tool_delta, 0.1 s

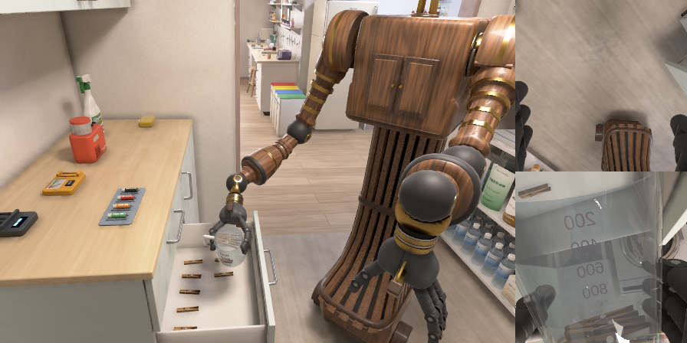R -75 690 816, -5 50 -87, 99 -9 -11, 81, tips 0 -52 144, 23 45 147, 0 46 147, -23 47 147. L 255 480 412, 0 100 0, -77 0 64, 126, tips 0 76 145, 23 -74 147, 0 -74 147, -23 -74 147. Camera 922, 1 46 89, 100 -2 0

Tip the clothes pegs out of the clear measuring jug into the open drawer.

R497502496500508496485t500510500i500493500m500493500r500492500 L500500500
